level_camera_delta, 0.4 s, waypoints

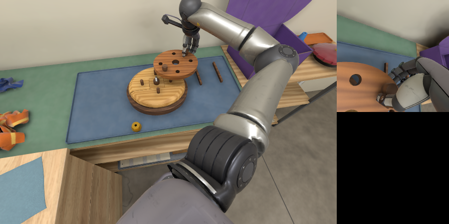R 78 440 541, -16 96 -25, 51 30 81, 30, tips 13 18 104, 17 60 105, 3 61 105, -10 57 102. Base. Head -45 61. Camera 608, 0 87 49, 100 0 0

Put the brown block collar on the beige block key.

R417504458499500501485t500519495i501488498m500495499r500497499 B500500500 E500500
